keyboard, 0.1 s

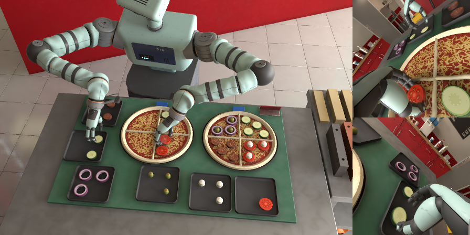R -318 1083 862, 0 100 0, -35 0 -94, 44, tips 13 11 104, 18 67 105, 3 68 105. L -53 1103 857, 0 100 0, 77 0 64, 38, tips 13 -14 104, 18 -65 105, 4 -65 105. Base. Camera 1140, 0 75 66, 100 1 0

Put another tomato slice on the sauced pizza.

R> f4 s1 L> x4 thumb 0 2 -1
